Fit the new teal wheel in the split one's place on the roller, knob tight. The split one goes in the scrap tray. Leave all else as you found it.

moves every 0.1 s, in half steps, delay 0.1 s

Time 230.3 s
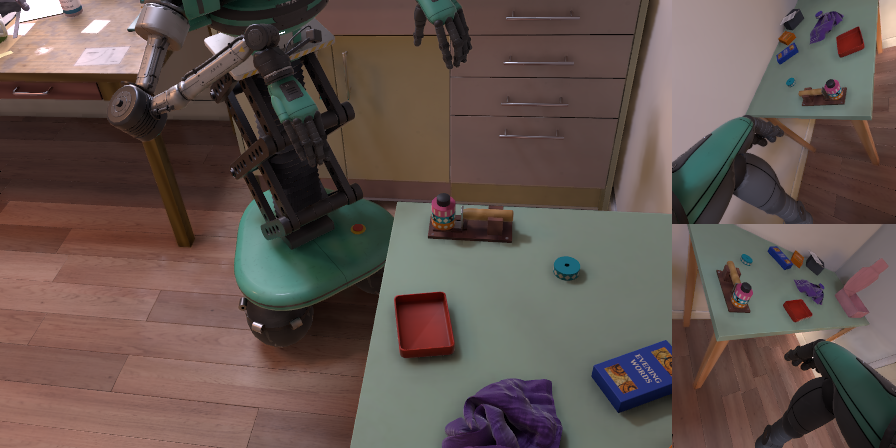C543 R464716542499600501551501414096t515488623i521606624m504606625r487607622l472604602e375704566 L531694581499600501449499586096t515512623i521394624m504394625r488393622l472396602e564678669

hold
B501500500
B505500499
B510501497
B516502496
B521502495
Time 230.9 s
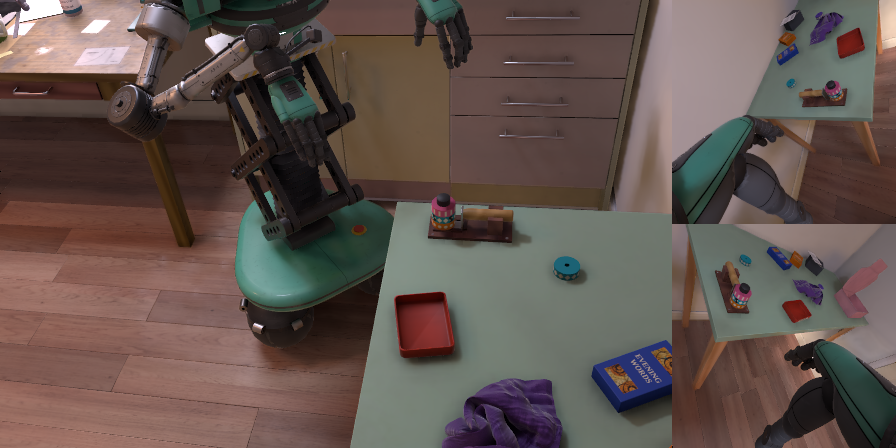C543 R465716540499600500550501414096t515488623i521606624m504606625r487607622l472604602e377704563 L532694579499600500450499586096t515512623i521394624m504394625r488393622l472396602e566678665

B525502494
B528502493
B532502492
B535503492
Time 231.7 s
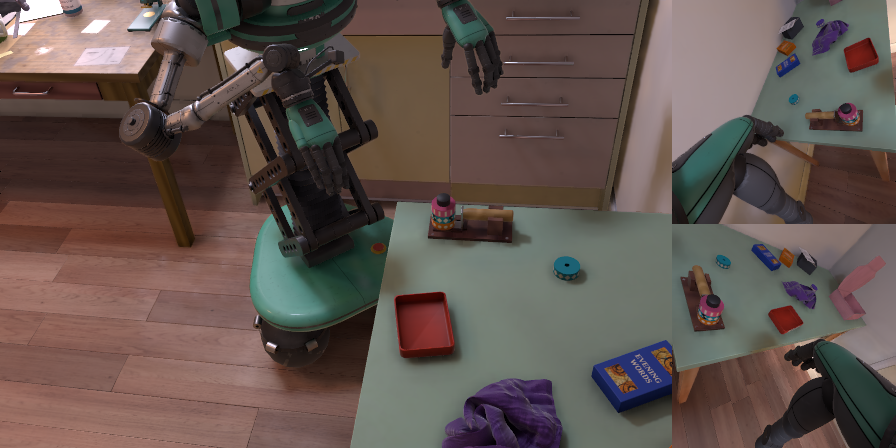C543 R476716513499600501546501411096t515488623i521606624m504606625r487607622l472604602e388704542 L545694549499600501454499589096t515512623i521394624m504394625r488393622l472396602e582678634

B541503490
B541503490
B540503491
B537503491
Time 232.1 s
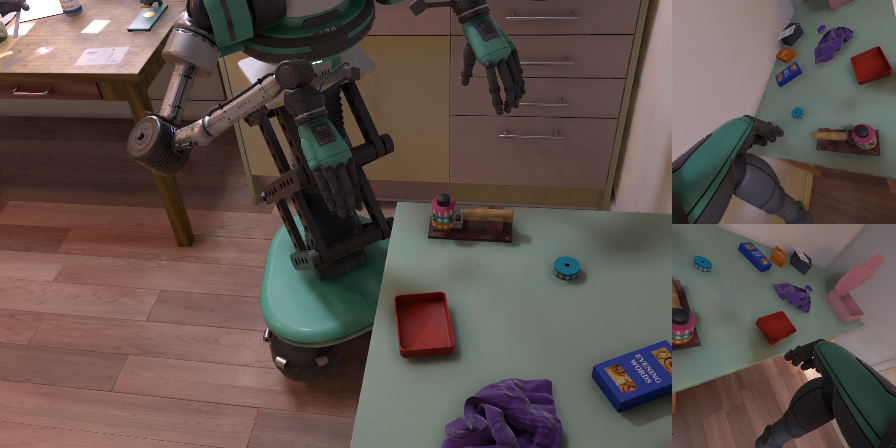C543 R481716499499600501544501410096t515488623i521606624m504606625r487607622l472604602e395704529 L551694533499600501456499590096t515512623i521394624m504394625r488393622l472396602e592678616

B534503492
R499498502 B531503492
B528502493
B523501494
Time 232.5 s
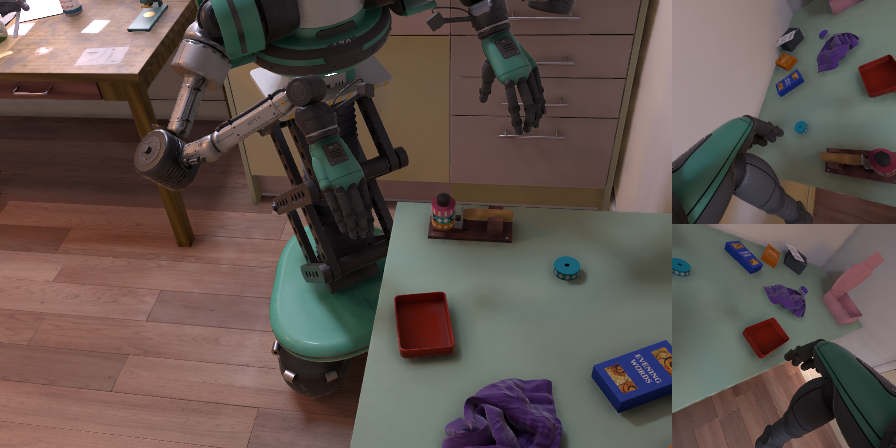C543 R486716485499600501541501409096t515488623i521606624m504606625r487607622l472604602e400704519 L557695517499600501459499591096t515512623i521394624m504394625r488393622l472396602e598678601

B519501496
B514501497
B509501498
hold
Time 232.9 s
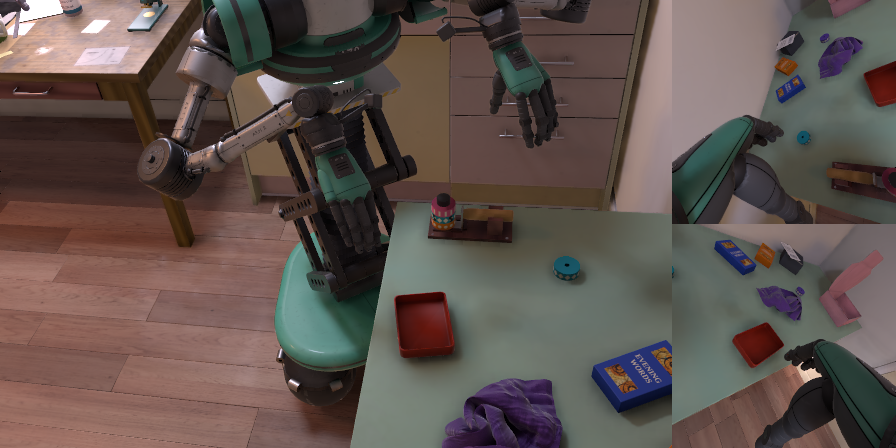C543 R488716479499600501540501409096t515488623i521606624m504606625r487607622l472604602e402704514 L558695511499600501460499592096t515512623i521394624m504394625r488393622l472396602e601678594

hold
hold
hold
hold
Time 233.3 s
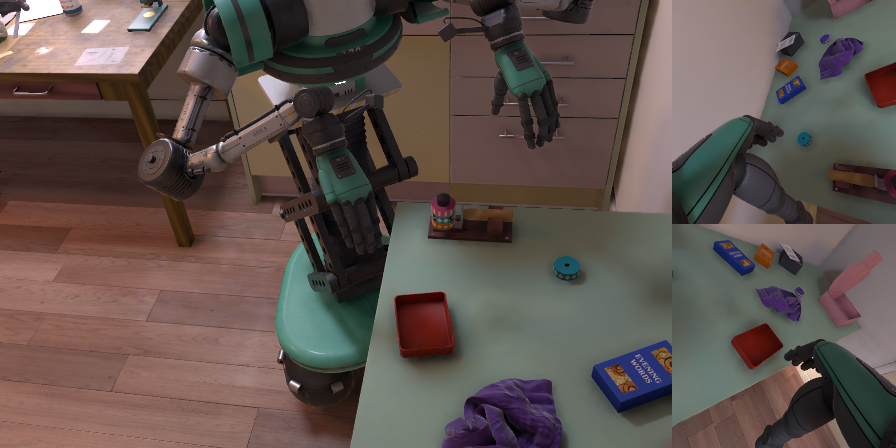C543 R487716480499600501540501408096t515488623i521606624m504606625r487607622l472604602e402704514 L558694511499600501460499592096t515512623i521394624m504394625r488393622l472396602e601678594

hold
hold
hold
hold
Lr500501500
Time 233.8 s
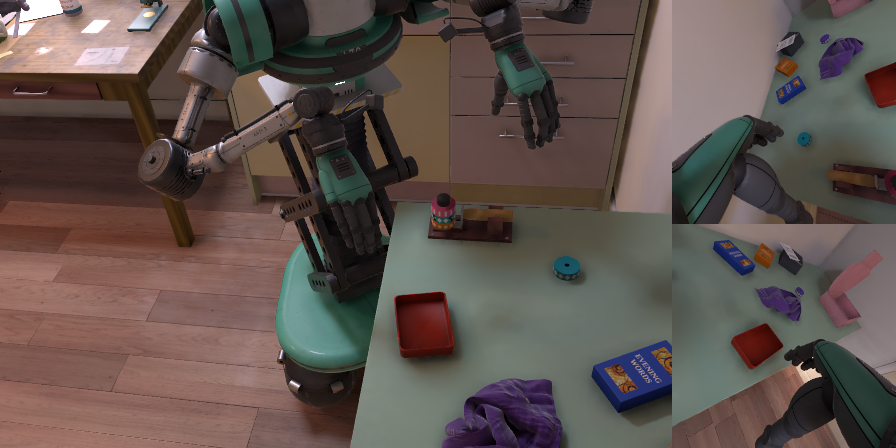C543 R488716480499600501540501408096t515488623i521606624m504606625r487607622l472604602e402704514 L559694511499600501460499592096t515512623i521394624m504394625r488393622l472396602e601678594

Li501500500m501500500r500518501l500506503
Li502500500r501548490l503533506
Li502500500m502500500r502562461l507560489
Lr502543450l507556460
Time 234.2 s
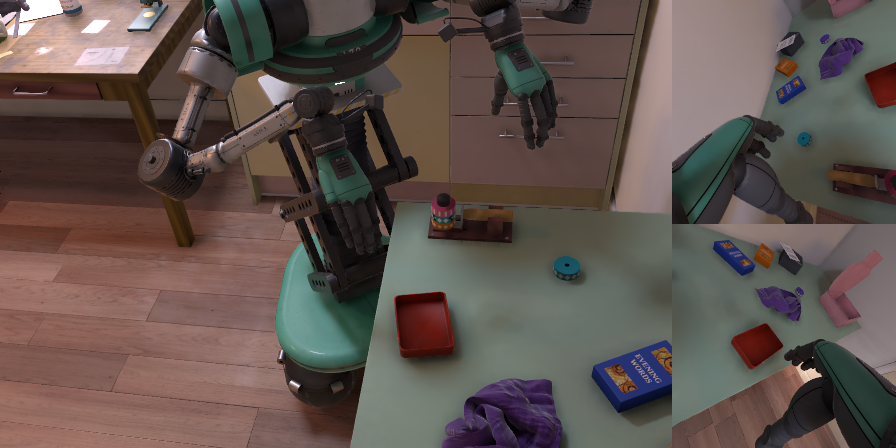C543 R488716479499600501540501408096t515488623i521606624m504606625r487607622l472604602e402704514 L559695511499600501460499592096t515512623i523395624m505394625r488443609l476432607e601678594

Lr501516458l502529455
Ll501505473
Lr500500493
Ll501500498
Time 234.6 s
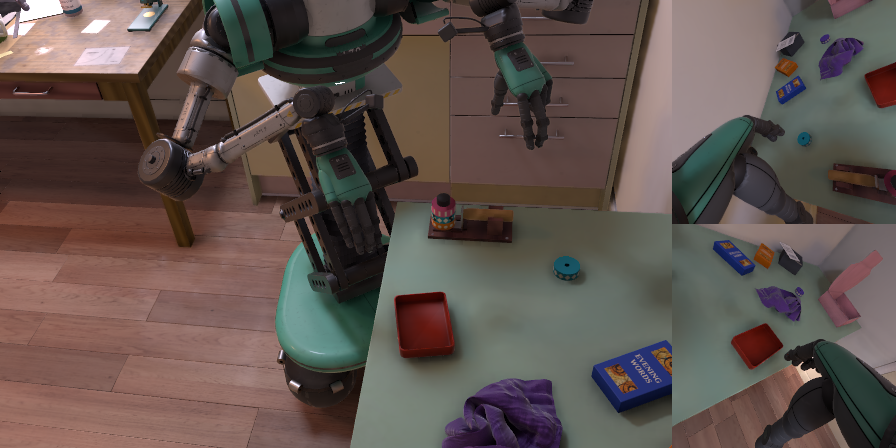C543 R488716479499600501540501408096t515488623i521606624m504606625r487607622l472604602e402704514 L559695511499600501460499592096t515512623i523394624m506394625r490459567l479462563e601678594

Rr500499500 Ll501500498
Ri501500500m501500500r500482501l500495503
Ri502500500r501452490l503467506 Ll500500498
Ri502500500m502500500r502438461l507440489 Ll500500498
Rr502457449l507443460
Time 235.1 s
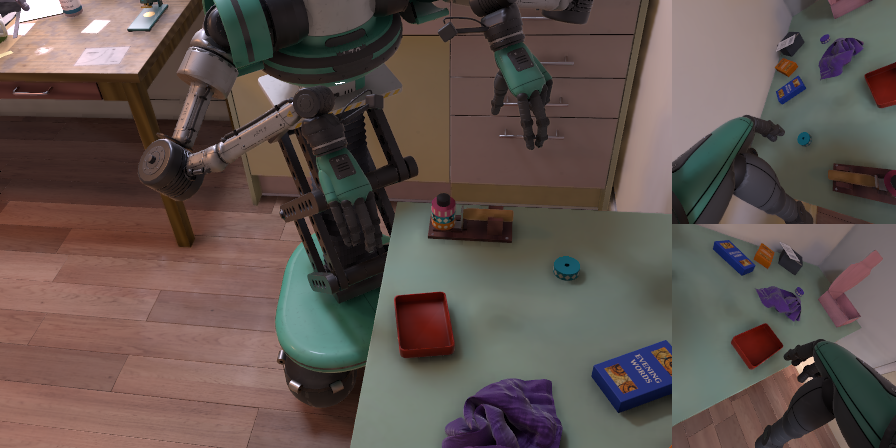C543 R488716479499600501540501408096t515488623i523605624m505606625r488556609l476568607e402704514 L559695511499600501460499592096t515512623i523394624m506394625r490459566l479462561e601678594

Rr501483462l502472455 Ll500499499
Rr501498481
Rl500501489
R502500501t500502501i500495501m500498500r500500496l501500496 L501500502t500498501i501505501m500502500
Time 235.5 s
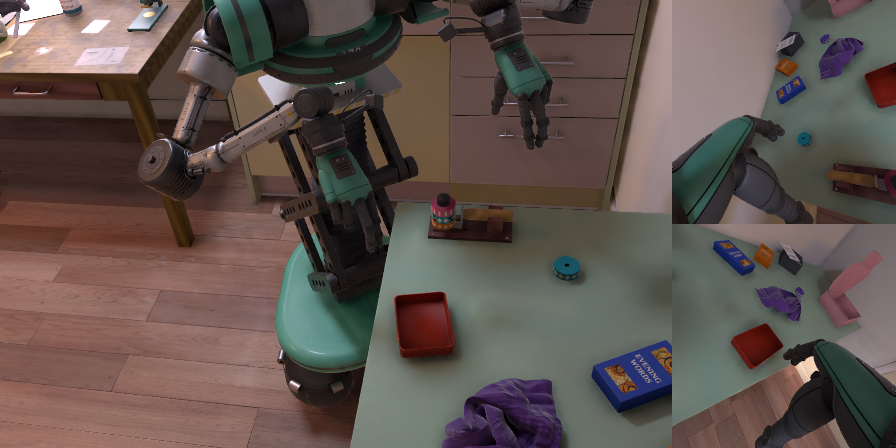C543 R488716479499600501540501408096t515488623i523605624m506606625r490540568l478539561e402704514 L559695511499600501460499592096t515512623i523395624m506394625r490459566l478461560e601678594

R517500516t500507501i500489501m500492500 L514506513500504500500t500493501i501511501m500508500
R536498534500502500500t500511501i501486501m500488500 L530514527500508500500t500489501i500514501m500512500
R558498553500504500500t500513501i501488500m500488500 L551524542500510500500t500487501i500512500m500512500
R573498563500506500500t500512500i500489500m500488500 L564532553499514498500t500488500i500511500m500512500
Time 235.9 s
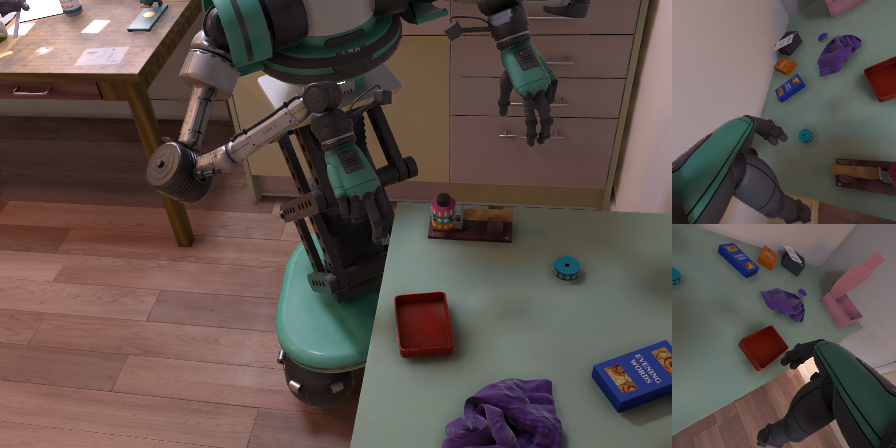C543 R495716486499600501539501408079t515499624i524591626m506595625r490540567l479539560e410707512 L565698516499600501464499593079t515501624i524409626m506405625r490459566l478461560e604677605

R581498569t500512500i500489500m500488500 L568534558499516498500t500488500i500509500m500512500
R580498572500504500500t500512500i500489500m500488500 L568534560500516500500t500495500i500505500m500506500
R580498572499506498500t500512500i500494500m500488500e595504493 L567532556500516500500t500495500i500503500m500505500
R579500570499506498500t500509500i500495500m500495500e585470479 L562530554500514500500t500498500m500501500
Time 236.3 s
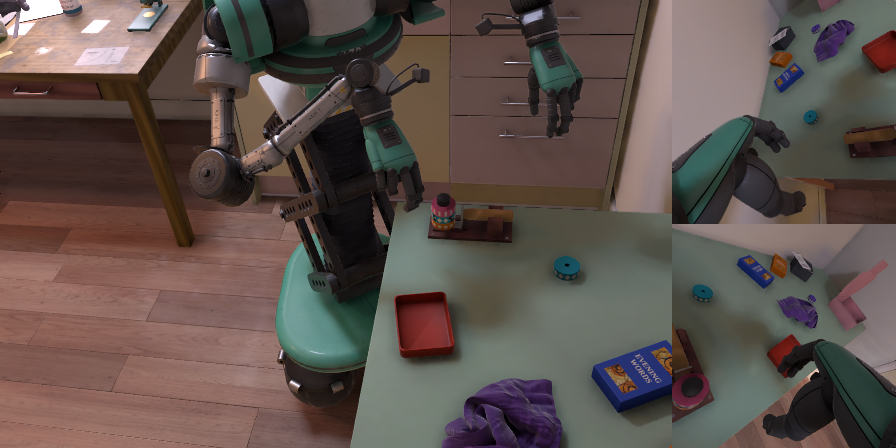C543 R512716501500600500535500406050t515514625i524578626m506580625r490540567l479539560e430709510 L579705528500600500476500597059t515491625i524418626m506416625r490459566l478461560e603668632

R576508566500504500500t500502500i500496500m500495500e573452472 L551524542500512500500t500483499i499508500m500508499r500500498l501500498
R568518560500504500500t500503500i500497500e566456482 L537518529500508500500t500498500i500501500m500502500r501500500l501500500
R544530540t500508499i499495499m500495499r500501499l500500499e540482495 L519510516i500499500
R519536518t500501500i500499500m500499500e509504504 Lr500500501
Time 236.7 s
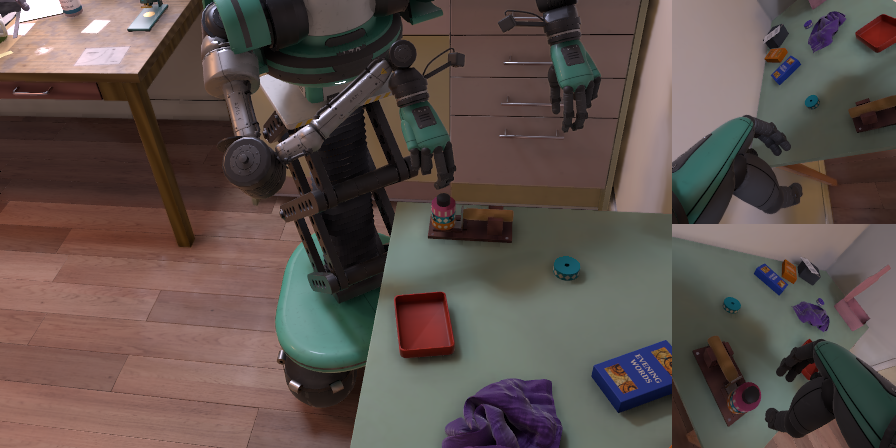C543 R526719513500600499532500405039t515520624i524573625m506574625r490540566l479539560e444701507 L588709535500600500481500598050t515485624i523421626m506420625r490459566l479461560e599659643

R503528503t500499500i500501500
hold
Rt500499500 L500498500
hold
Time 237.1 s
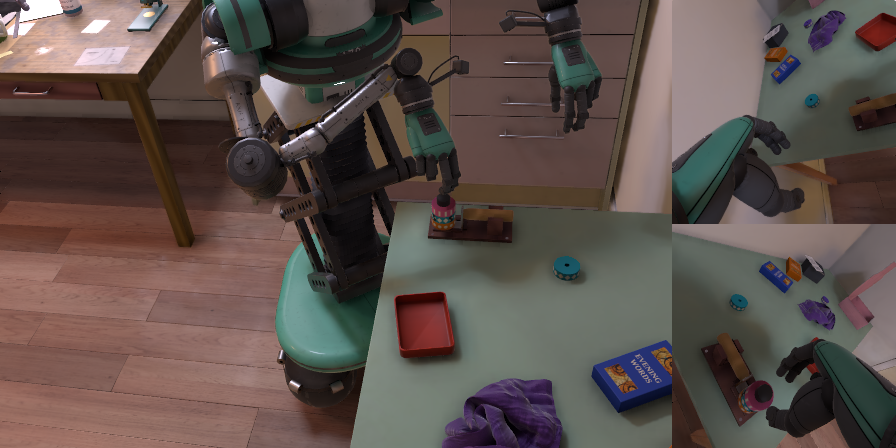C543 R526723513500600500532500405040t515519624i524574625m506574625r490541566l478539559e443703507 L588709535500600500481500598053t515488624i524419626m506419625r490459566l479461560e599659643

hold
R500500500
R500502500500510500500e510494497
R504506501502532499500e525446477
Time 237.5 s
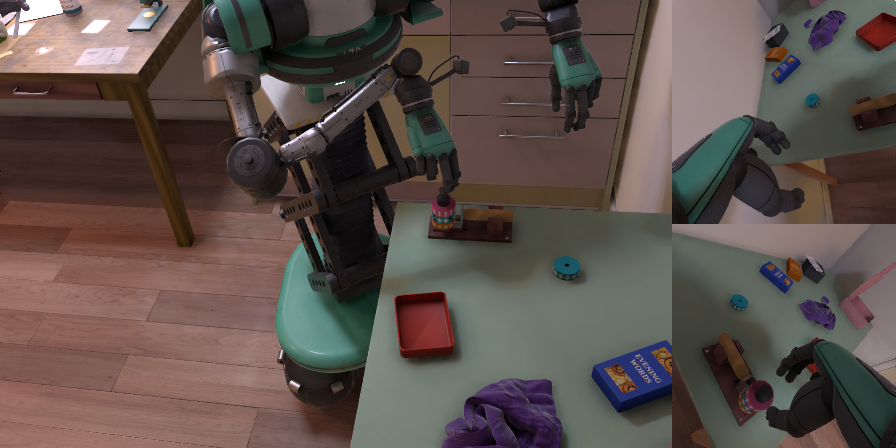C543 R526723514500600500530500405040t515519624i524574625m506574625r490541566l478539559e444702507 L588709535500600500481500598054t515488624i524419626m506419625r490459566l479461560e599660643

R507512502502554499500e545386459
R508514498501574502500e563356466
R505518496501586502500e576372492
R503516497500588500500e573404511
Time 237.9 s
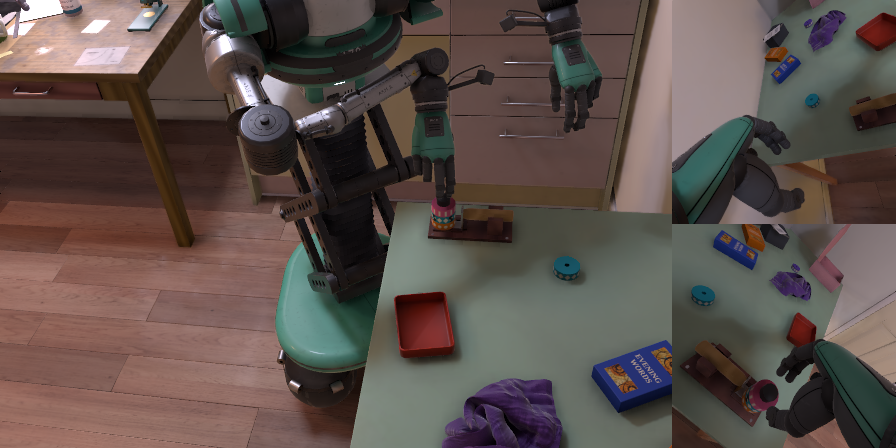C543 R528727513500600500480500402040t515519624i524574625m506574625r490541566l478539559e457677502 L588709535500600500481500598054t515488624i524419626m506419625r490459566l479461560e599659643

R500516500502588499500e563436520
R498516501502588499500e554458525
R500516500502584499500e546478525
R500516500502578499500e537492521
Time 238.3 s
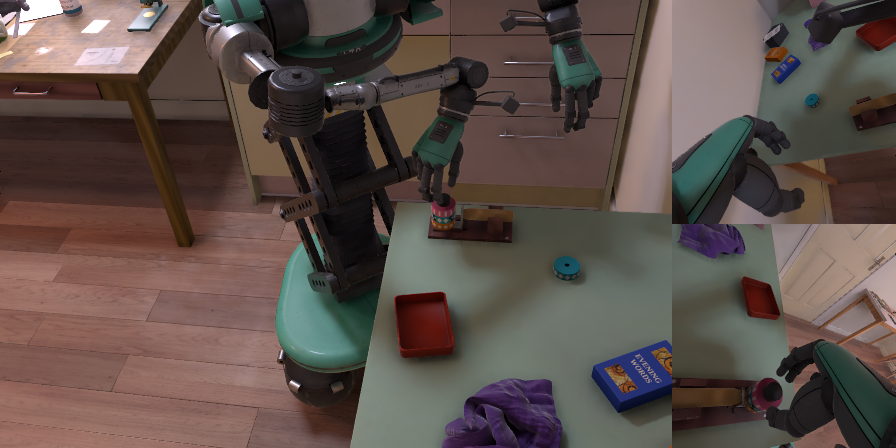C543 R528731513500600500420500440040t515519624i524574625m506574625r490541566l478539559e468667506 L588709535500600500481500598054t515488624i524419626m506419625r490459566l479461560e599659643

R502514499502558501500e523500515
R501506498500528500500
R500500500500506500500
hold
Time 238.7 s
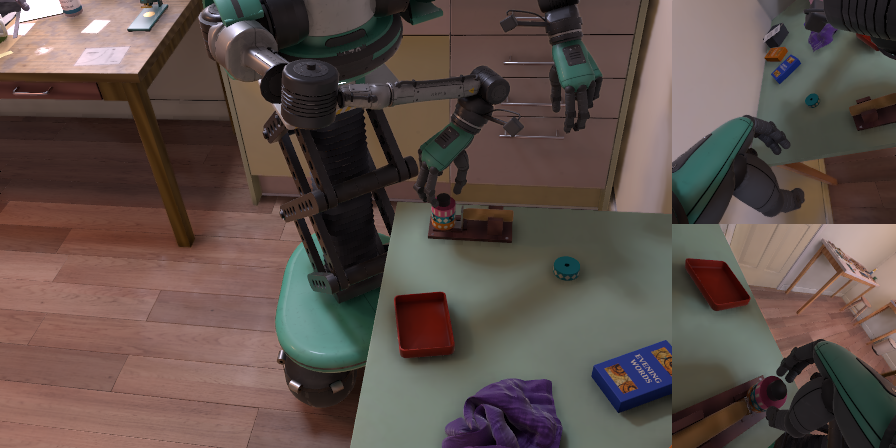C543 R528732513500600500410500456040t515519624i524574625m506574625r490541566l478539559e472667508 L588709535500600500481500598054t515488624i524419626m506419625r490459566l479461560e599659643

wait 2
Rt500502500i500498500m500498500
R499502498t500504500
R497504497500502500500t501518496i499491498m500492497r500500498l501500499
R497504497t500502500i500497500m500497500r500500501l501500500
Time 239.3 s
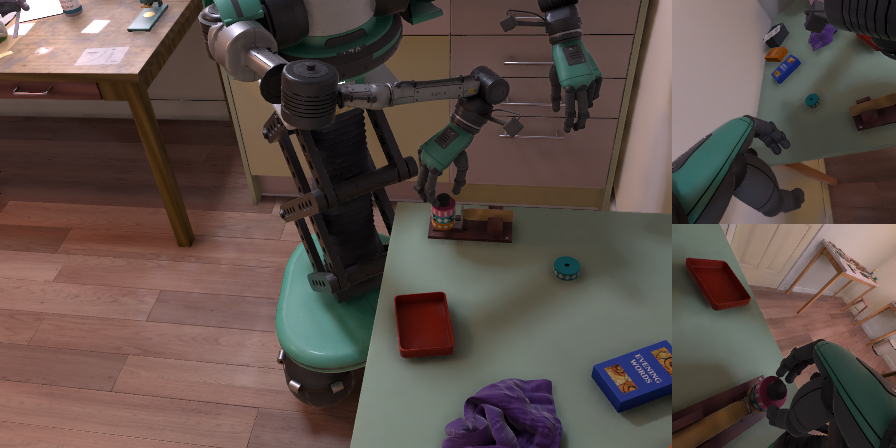C543 R528732512500600500410500456030t515525624i523571625m506571625r490541565l479539559e471667508 L588709535500600500481500598054t515488624i524419626m506419625r490459566l479461560e599659643

R499504498t501512497i500493499m500493498r500500499l500500499
R500504500t499493502i501502501m500502502r500500501l500500501
Rm500502501
R500504500t499492502i500504501m500504502
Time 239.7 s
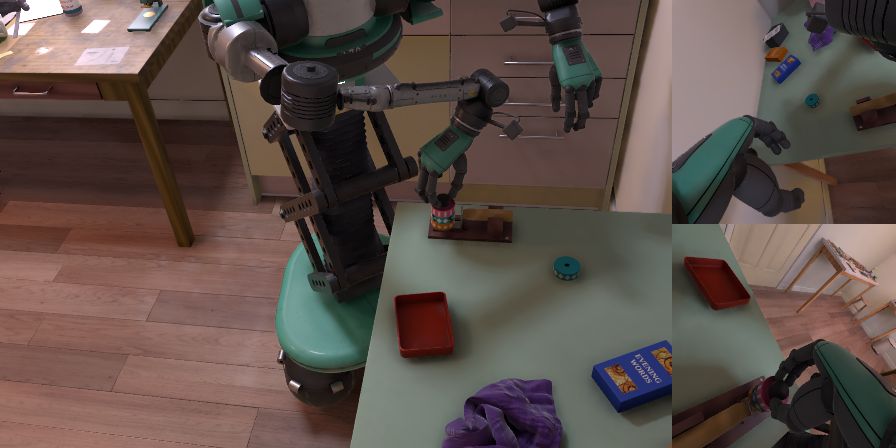C543 R528733512500600500410500457029t515525624i524569625m506569625r490540566l479539559e471668508 L588709535500600500481500598054t515488624i524419626m506419625r490459566l479461560e599659643

R500504500t500497500i500501500m500501500
hold
R499502502t500501500
R500504500
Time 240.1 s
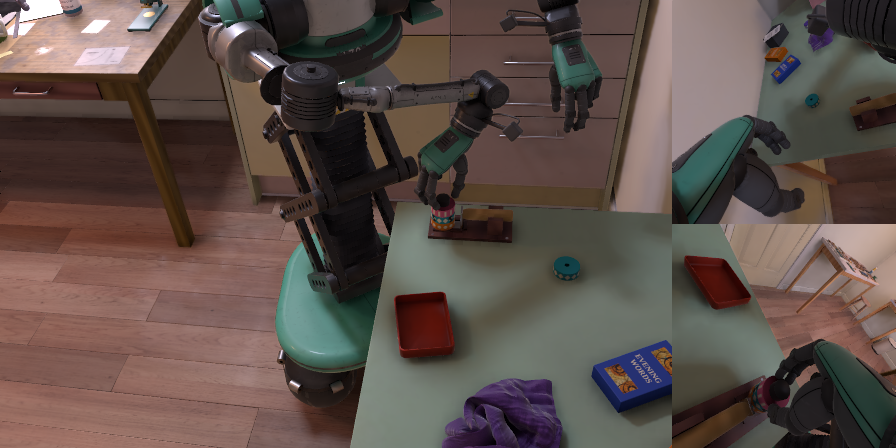C543 R528734512500600500410500457032t515523624i524570625m506570625r490540566l479539560e472668508 L588709535500600500481500598054t515488624i524419626m506419625r490459566l479461560e599659643

R500504500e496510499
R500498500e500502500
R500498500
hold
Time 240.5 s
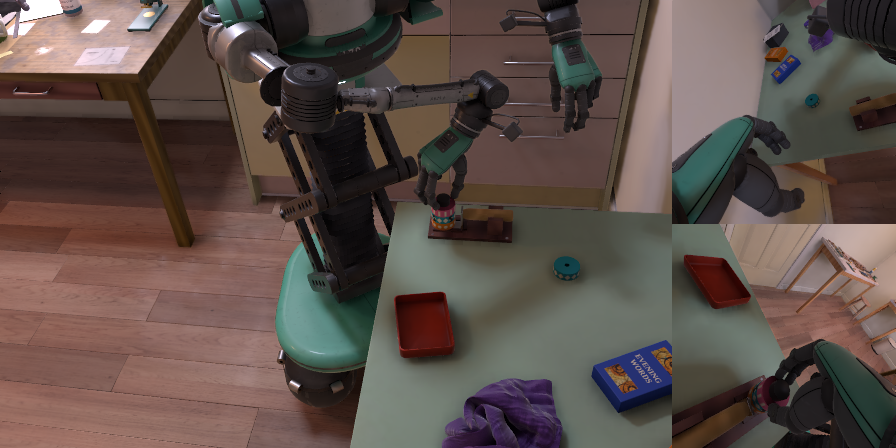C543 R528734512500600500410500457032t515523625i524570625m506570625r490540566l479539560e472668508 L588709535500600500481500598054t515488624i524419626m506419625r490459566l479461560e599659643

hold
hold
hold
R500496500500498500500t500506499i500495500m500496500
R498494501499496498500
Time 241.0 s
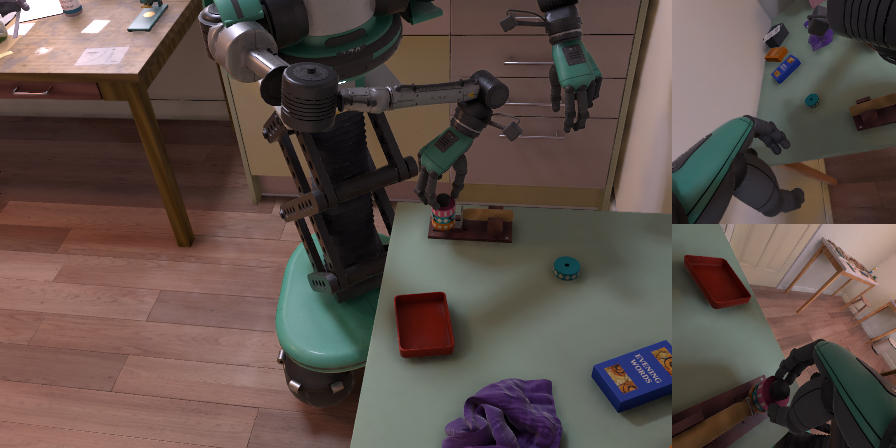C543 R528734512500600500410500456030t515525625i524569625m506569625r490540566l479539560e471668508 L588709535500600500481500598054t515488624i524419626m506419625r490459566l479461560e599659643

R498496501499496498500t500506500i500495500m500495500
R500498500500498500500i500495500m500495500
Rt500498500i499500500m500495500
Rt501505498i499497499m500498499
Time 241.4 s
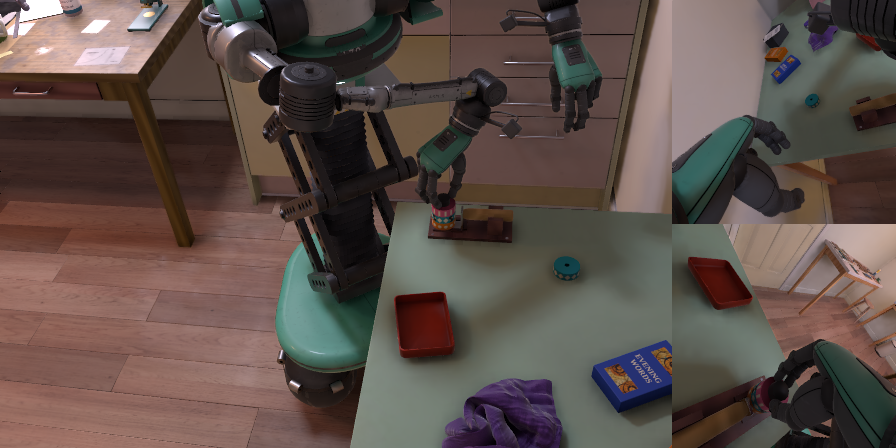C543 R528733512500600500411500455022t515528625i524565626m506565626r490540566l479539560e471668508 L588709535500600500481500598054t515488624i524419626m506419625r490459566l479461560e599659643

R500500500500492500500t502517494i499493497m500495497r500500498l500500498
R500500500500482500500t502522493i499490497m500493496r500500497l501500497
R498498501500462500500t502519494e487506491
R499498502500440500500m500492497r500500497l501501497
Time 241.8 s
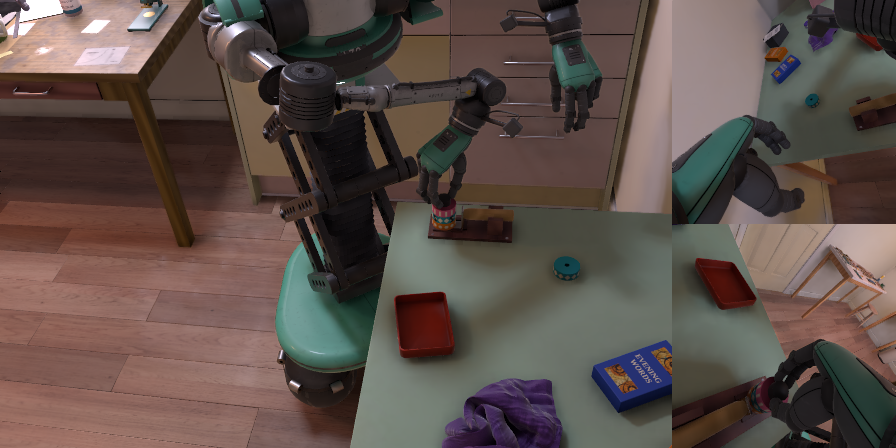C543 R528733512500600500419500442019t517531624i524565625m506564625r490540563l479539557e470668507 L588709535500600500481500598054t515488624i524419626m506419625r490459566l479461560e599659643

R501500502498416501500t499518494i498488496r500500497
R502498501498398499500t497520494i498487496m500492497l500500498
R501498504499392498500t497522492i498486495m500491496r500500497l500500498e443458474
R501498502500390500500t500525490i498485495m500489495l500500498
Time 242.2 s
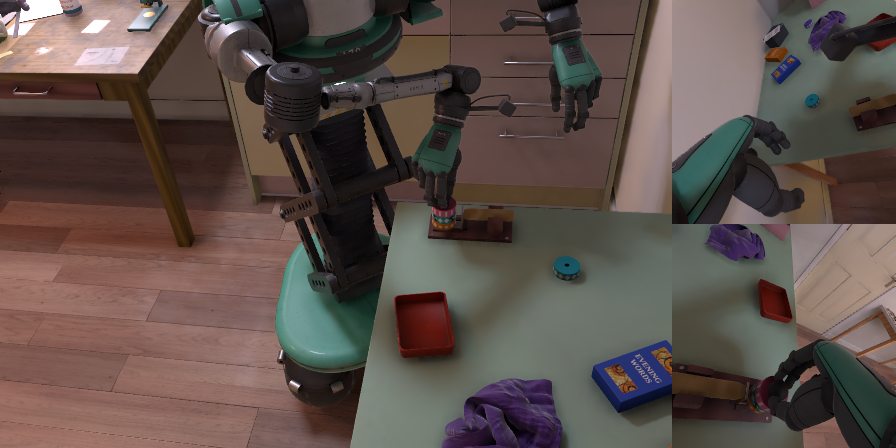C543 R528733513501600500475500403018t515531624i524564625m506564625r490540560l479540554e460662502 L588709535500600500481500598054t515488624i524419626m506419625r490459566l479461560e599660643

R499500502498390501500r500501497l500501498e421460476
R499500502498390501500i498487496l500501498
R499498502500390500500t504525491r500501498l500501498e407474484
R498500501500392500500
